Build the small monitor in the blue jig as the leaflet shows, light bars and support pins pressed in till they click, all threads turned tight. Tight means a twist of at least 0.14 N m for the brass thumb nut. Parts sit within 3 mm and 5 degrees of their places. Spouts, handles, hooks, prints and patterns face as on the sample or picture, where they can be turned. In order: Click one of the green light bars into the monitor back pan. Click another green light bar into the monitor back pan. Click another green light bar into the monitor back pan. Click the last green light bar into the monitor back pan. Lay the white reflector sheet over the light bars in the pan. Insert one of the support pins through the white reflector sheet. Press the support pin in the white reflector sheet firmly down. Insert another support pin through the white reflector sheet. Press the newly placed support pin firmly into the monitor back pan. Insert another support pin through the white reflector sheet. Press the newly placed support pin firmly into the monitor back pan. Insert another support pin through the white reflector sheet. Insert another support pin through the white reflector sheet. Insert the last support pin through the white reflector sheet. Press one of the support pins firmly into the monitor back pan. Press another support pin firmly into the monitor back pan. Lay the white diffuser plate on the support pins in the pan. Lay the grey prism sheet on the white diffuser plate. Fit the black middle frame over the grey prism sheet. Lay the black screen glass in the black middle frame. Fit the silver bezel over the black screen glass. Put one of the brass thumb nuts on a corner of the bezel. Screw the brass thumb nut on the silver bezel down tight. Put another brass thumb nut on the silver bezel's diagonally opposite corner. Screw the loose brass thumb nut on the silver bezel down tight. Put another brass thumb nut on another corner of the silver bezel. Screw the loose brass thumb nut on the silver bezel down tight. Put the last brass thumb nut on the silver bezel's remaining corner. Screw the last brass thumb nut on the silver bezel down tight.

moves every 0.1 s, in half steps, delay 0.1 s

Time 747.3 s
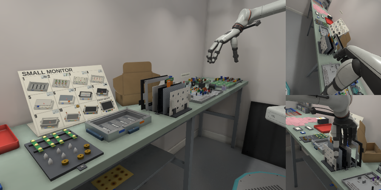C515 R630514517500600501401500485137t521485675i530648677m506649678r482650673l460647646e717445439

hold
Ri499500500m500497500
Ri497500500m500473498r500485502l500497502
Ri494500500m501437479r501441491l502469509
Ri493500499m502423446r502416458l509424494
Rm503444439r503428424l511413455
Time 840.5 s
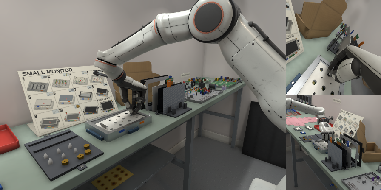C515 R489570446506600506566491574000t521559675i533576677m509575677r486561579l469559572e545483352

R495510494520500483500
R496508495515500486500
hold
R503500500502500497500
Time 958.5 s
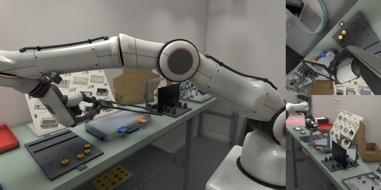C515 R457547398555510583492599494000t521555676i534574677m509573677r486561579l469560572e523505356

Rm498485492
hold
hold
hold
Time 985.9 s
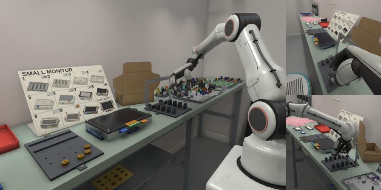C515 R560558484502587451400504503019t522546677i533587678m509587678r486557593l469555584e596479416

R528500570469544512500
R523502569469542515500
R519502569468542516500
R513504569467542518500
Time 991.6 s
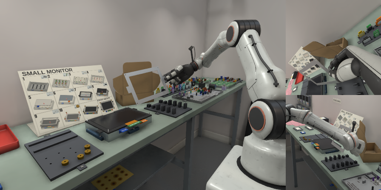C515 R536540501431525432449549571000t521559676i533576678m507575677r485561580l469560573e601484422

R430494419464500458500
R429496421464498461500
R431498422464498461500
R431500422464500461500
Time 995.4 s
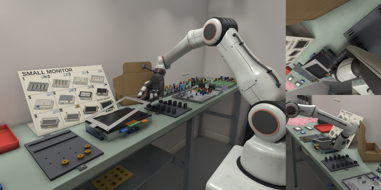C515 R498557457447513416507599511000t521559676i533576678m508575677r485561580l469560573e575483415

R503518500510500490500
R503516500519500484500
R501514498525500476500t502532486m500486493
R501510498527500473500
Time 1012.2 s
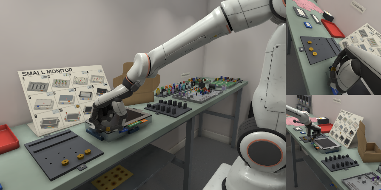C515 R468573396494600502402494517004t524548654i526584656m509563594r486559584l469558576e588473348

R503500500500530500500i501494498r500501497l500501497
R503500500501530498500m500500498l500501498
R503500500501530498500t501505498r499501498
R503500500500532500500
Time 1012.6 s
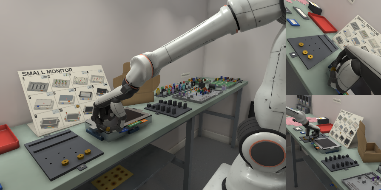C515 R468573396495600503408494540004t524549654i526584656m509564590r486560580l469559573e591473347

R503500500500534500500
R503500500502536501500
R501500498501542498500
R501500498501550498500
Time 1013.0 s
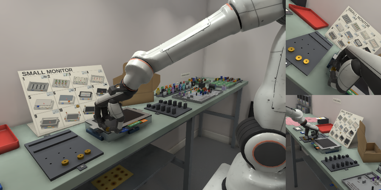C515 R468573396495600504422494562004t524549654i526584657m509564590r485561580l469559572e592473348

R500500500501556498500
R501500498501568498500
R501500498501582498500
R501500498501590498500
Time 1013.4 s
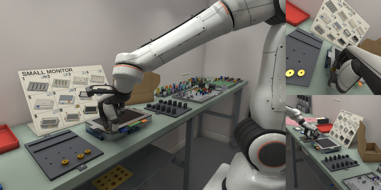C515 R468573396497600505455494589004t524548654i526583657m509564589r485561580l469559572e584473350

R501500498500592497500
R500502497500598497500
R500502497498600496500
R500500497497602498500
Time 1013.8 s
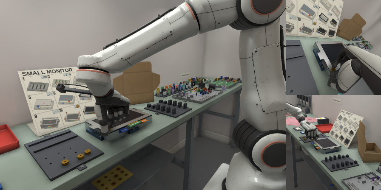C515 R468573396499600506523494597004t524548654i526583657m509564589r485561579l469559572e563475352

R498500499497604498500
R500502500497606498500
R500502500497602498500
R500500500496602499500
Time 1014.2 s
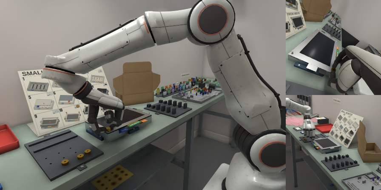C515 R468573395503600504585495552004t524548654i526583657m509564589r485561579l469559572e539485356

R500502500496604499500
R500502500494598501500t501504499i500497499
R500500500496584502500t500501500i500499500
R502498501496552502500t500499500i500501500
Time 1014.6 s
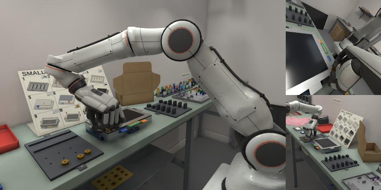C515 R468574395505600501598495480004t523548654i526583657m509564589r485561579l469559572e528494366

R503500500494494501500t500498500i500502500
R503500500496444502500t501498500
R502500497497414500500t501497500i500503500
R505498496498400499500t500495500i499506500m500499505r500499502l501498503
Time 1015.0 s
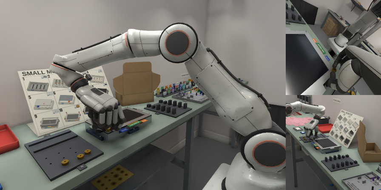C515 R468574395504600500597496478007t523546654i526585657m509564589r485561579l469559572e528494367

R504498498500394500500t500497500m500498509r500499505l500499505
R504498498500396500500t500499500i499504500m500498511r501496507l501498508
R504496498500394500500t501501500m500500509r500498508l501498507
R503498500500394500500m500500507r500500506l501500504
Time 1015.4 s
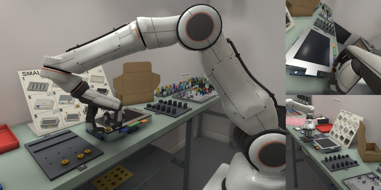C515 R468574395504600503585495552013t523542654i525591657m509561598r486559584l469557577e538485357

R504498501499396502500i500499500m500500503r500501505l501500502
R506498499499398502500m499500502r500500503l501500502
R506498499500400503500r500500503
R503498500500406503500r500499502l500499502
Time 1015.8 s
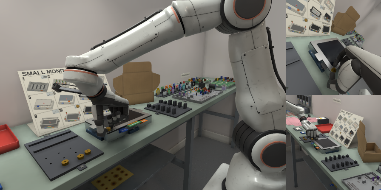C515 R468574396502600505532495595012t524543654i525591657m509561604r486558591l469557582e561476352

R503498500499408502500m500500501
R501498498499408502500
R497498498499420504500i501496498l501500501
R494498495499436504500i501495498
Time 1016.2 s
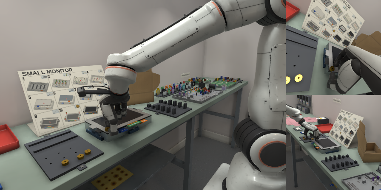C515 R469574397499600505454495589013t524543654i524594658m509561605r486557593l469555584e584473350

R491498491500444503500i501493497
R491498491502450501500
R499498502499458502500i500499500
R500496503498464503500i500500501
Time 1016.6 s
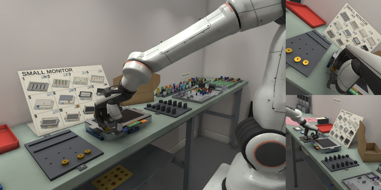C515 R468574396497600505421494561011t524543654i525589656m509561605r486557594l470556585e591473348

R500496503499468502500
R500498503499470502500
R500498503499470502500i500500499
R500498503499470502500
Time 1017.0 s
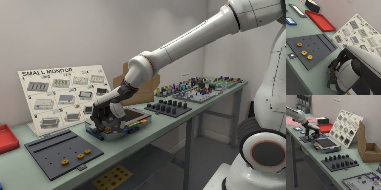C515 R468574396496600504408494539011t524543654i525590657m509561605r486557594l470556585e591473347

R500498503499470502500
R500498500497468500500
R500498500497462500500
R499498502499458502500
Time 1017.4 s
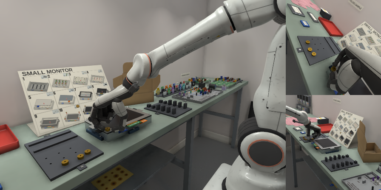C515 R468574396495600503401495516011t524543654i525590656m509561605r486557594l470556585e588473348

R499498502499454502500
R499500502497446500500
R500500500498438499500
R500500500498428499500
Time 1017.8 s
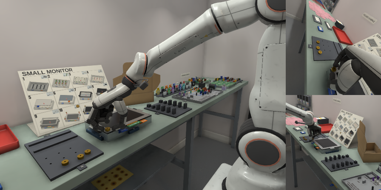C515 R467573396494600501402494480011t524543654i525590656m509561605r486557594l470556585e581473353

R500500500498416499500
R500500503497418498500t500505500i500496500
R502500501497426498500
R502500501497446498500
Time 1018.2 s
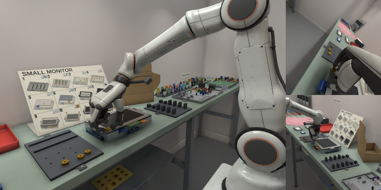C515 R467573396495600499430495429010t524544654i525590656m509561605r486557594l470556585e566476364

R501502498498474496500t500503500i501496500
R503500500i500500501
Rt500498500i500499500
Rt500500499i500498499m500501498r500500498l500500498
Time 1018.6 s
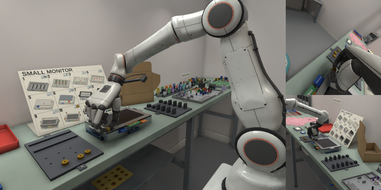C515 R467574396496600497450495414004t524548655i525586657m509561605r486557594l470556585e559478370

Rt501502498i501495497m500500495r500500496l501500496
R503500500500504500500t501504498i501495497r500500496
R502498501500526500500t500501499i500497498m500500495r500500496l501501496
R502498501500554500500t500501499m500500496r500500496l501501496
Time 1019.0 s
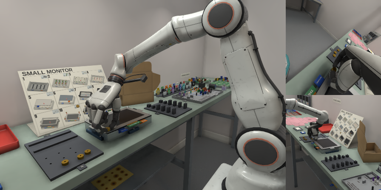C515 R467574396497600496446495416004t525549653i526585655m509561600r486557590l470556581e559478370

R502496501500574503500t500502499i500497499m500500496r500500496
R502496504500586503500t500503499m500500496r500501496l500501497
R503496502502584501500m500500496r500501496l500501497
R503496502503572502500t500505499i501495499m500500496r500501496l500501497
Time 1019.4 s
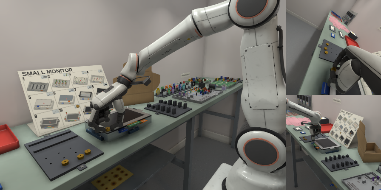C515 R467574396496600497409495458004t525548653i525585655m509562595r486557585l470557577e571474360

R503496502503564502500m500500496r499501496l500501497
R503498502503554502500m500501497
R503498502503546502500m500502497r499502498l500501498
R503498502502542501500
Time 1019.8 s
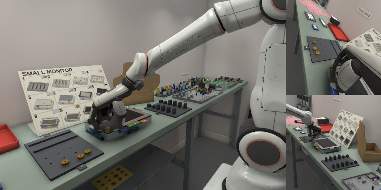C515 R467574396495600501400495503004t525549654i526585656m509562591r486558581l469558573e584473350

R502498501500536500500
R503498500501532498500r500502499
R503498500503530500500
R502500501502530501500
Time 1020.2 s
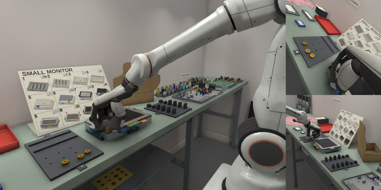C515 R467573396495600502405495529004t525549654i526585656m509564589r486560580l469559572e589473348

R502500501500532500500
R502498501500532500500
R503498500500532500500
R503500500500536500500
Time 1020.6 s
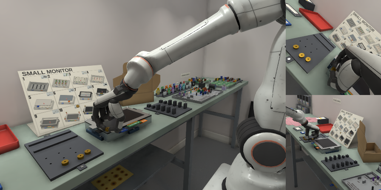C515 R467573396495600503414494551004t525549654i526584656m509564589r486561579l469559572e591473348

R502500501500540500500
R502498501501546498500
R502498501501552498500
R502500501501564498500
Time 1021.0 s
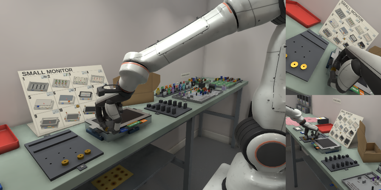C515 R467573396496600504435494576005t525549654i526584656m509564589r486561579l469559572e589473349

R502498501501578498500
R500498500501590498500
R501500498501594498500
R501500498500596497500
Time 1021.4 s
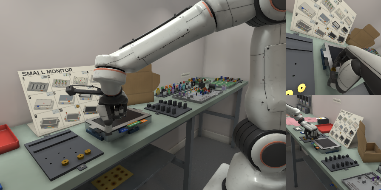C515 R468573396498600506491494599005t524548654i526584656m509564589r486561579l469559572e575473351

R500500500497598498500
R500500500497602498500t501507497i501495498
R500500500497604498500
R500500500497604498500
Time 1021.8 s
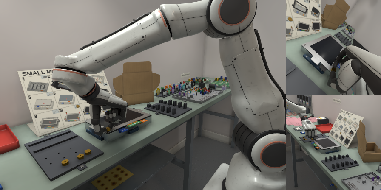C515 R467573395502600505562495578005t524548654i526584656m509564589r486561579l469559572e551479353

R500502500497606498500
R500502500497604498500
R500500500496604499500
R499500502496600502500t501505498i500497498
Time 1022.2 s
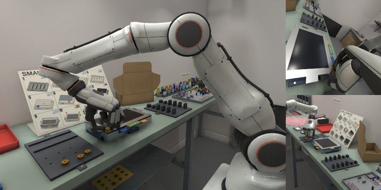C515 R467573395505600502599495510005t524548654i526584656m509564589r486561579l469559572e532490361

R499500502496586502500t500501500i500499500
R500498500496566502500t500499500i500501500
R502498501496538502500t500498500
Rt500497500i500501500
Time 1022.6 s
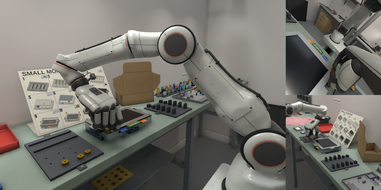C515 R467574395505600499588496453006t524547654i526585657m509564589r486561579l469559572e528496370

Rt500497500i500502500
Rt500496500i500504500
R503500500500496500500t500498500
R503500500500474500500i499503500m500499503r500499502l500499502
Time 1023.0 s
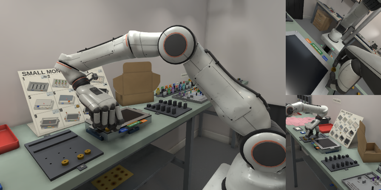C515 R467574395504600498588496452011t524544654i526588657m509564589r486561579l469559572e528496371

R503498500500446500500i499501500m500499508r500499505l500499504
R504498498500422500500m500499508r500499505l500499504
R506498499500404500500m500499507r500500505l500500504
R506498499500396500500m500499506r500500505l500500504
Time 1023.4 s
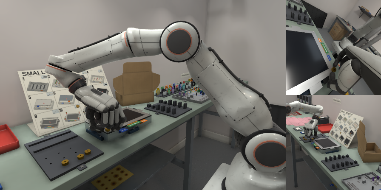C515 R467574395504600499600496496012t524543654i525590657m509562597r486559584l469558576e528494366

R504496501503394500500m500500505r500500503l501500502
R505496504503396500500r500500503l501500502
R500496510502394501500r500499502l501499502
R495496516502392501500i501496498
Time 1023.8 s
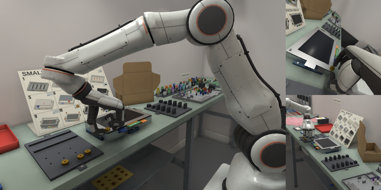C515 R469574393504600502573495568013t524543654i524593658m509562602r486559589l469558580e541484355

R490496520503392502500r500499502
R479496522502392501500i501496499r500499502l500499501
R496502505498400499500i500499500m500500502l500499502
R502496501499404502500i499501500r500499502
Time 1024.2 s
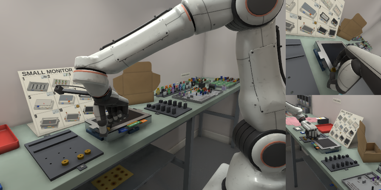C515 R467574396501600506504494600011t524543654i525589656m509562602r486558591l469556582e564475352

R504496501499408502500m500500502l501500502
R503496502499414504500r500500502l501500502
R503498502499430504500m500500501
R502498501499442504500
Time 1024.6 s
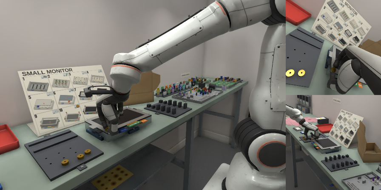C515 R467574396498600505441495581012t524543654i525590656m509562604r486557593l470556584e584473350

R502498501500450503500
R500496503500458503500i500500501
R500498503498464503500
R500498503498466503500
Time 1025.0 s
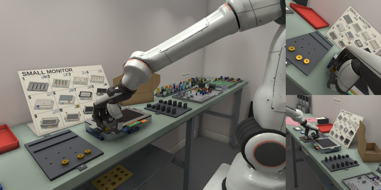C515 R467574396496600504417495555012t524543654i525590656m509562605r486558594l470556585e590473348

R500498503499468502500
R500498503499470502500
R500498503499470502500
R502498501499470502500
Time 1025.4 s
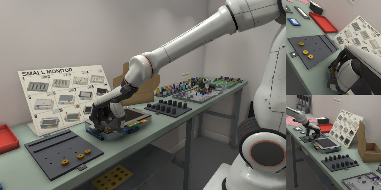C515 R467574396495600503406494533012t524543654i525591657m509562605r486558594l470556585e590473348

R502498501499468502500
R500498503500466500500
R499498502500462500500m500500501
R500500500497456500500
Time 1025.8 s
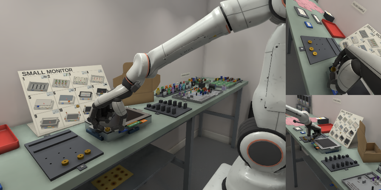C515 R467573396495600502400495508012t524543654i525591657m509562605r486558594l470556585e587473349

R500500500497448500500
R499498502499442502500
R499500502500436500500
R502500501498424499500
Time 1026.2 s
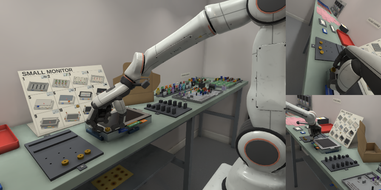C515 R466573396494600501406494468012t524543654i525591657m509562605r486558594l470556585e579473354

R502502501497416498500t500502500i500497500
R500502503497422498500t500505500i500495500
R500502500498432496500i500495500
R501500498498460496500i501494499
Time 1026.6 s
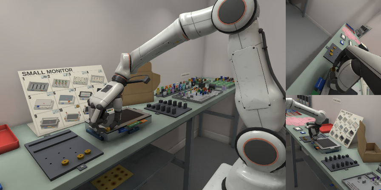C515 R466574396495600497439495421007t524546654i525587657m509562606r486558594l470556585e564476366

Rt500497500i501494499
Rt500499500i500499499
Rt501501499i501497498m500500498r500500498l500500498
R504500501500506500500t501505498i501495497m500499495r500500496l501500496
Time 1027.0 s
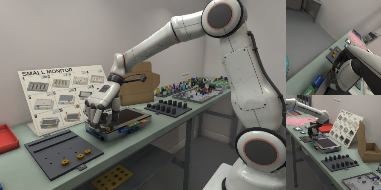C515 R466574396496600496449495414007t524546654i525585657m509562606r486558594l470556585e558479370

R504500501500530500500t501503499i501496498
R506498502500556500500i500497499m500500495r500500496l501501496
R506496502502576501500m500500495r500500496l501501496
R506498502502586501500t500503499i500496499r500500496
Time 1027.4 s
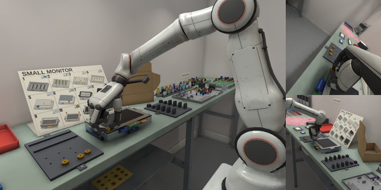C515 R466574396496600497426495433005t524547654i526584656m509561599r486557589l470556580e564476366

R507498500502582501500i501496498m500500496r499501496l500501497
R506496502503570502500t501503499m500500496r499501496l500501497
R504496501503562502500m500500496r499501496l500501497
R504498501503556502500t501505498i501494498m500501496r500501496l500501497
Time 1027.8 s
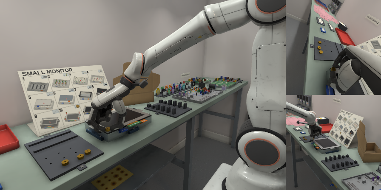C515 R467574396495600499401495484004t524548654i526583656m509561594r486558584l470558576e579473354

R504498501503550502500m500501497
R503496500502542501500m500502498r500502498l500501498
R503496500502536501500m500502498
R503498500502532501500t501505499r499502499
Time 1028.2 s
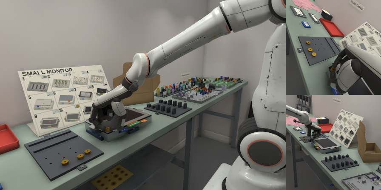C515 R467574397495600501401495516004t524548654i526583656m509562591r486559581l469559573e587473349

R503498500503530500500r499502499
R503498500503530500500
R501498498502530501500
R501498498500532500500
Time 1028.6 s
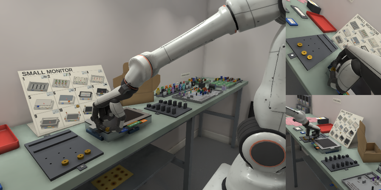C515 R467574397495600503409494542005t524548654i526583656m509564589r485561580l469559572e590473348

R503498500500534500500
R503498500500536500500
R501498498501540498500
R501498498501548498500
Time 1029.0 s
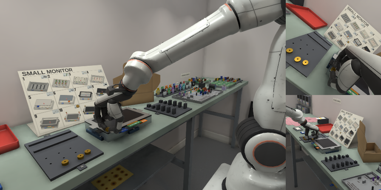C515 R467573396495600503423494564004t524548654i526583656m509564589r485561580l469559572e591473348

R501498498501554498500
R501500498501568498500
R501498498501582498500
R501498498501590498500
